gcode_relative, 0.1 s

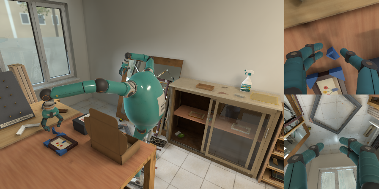R 383 -308 127, 36 -7 -93, 24 97 2, 35, tips 0 -27 146, 12 26 147, -12 26 147. L 265 738 43, 14 -9 -99, -46 -89 1, 39, tips 0 28 145, 12 -28 146, -12 -28 147. Base. Camera -608 1313 637, 38 -84 -38, -91 -42 2

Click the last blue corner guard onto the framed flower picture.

T2 G91 G1 X0.2 Y0.5 Z0.8
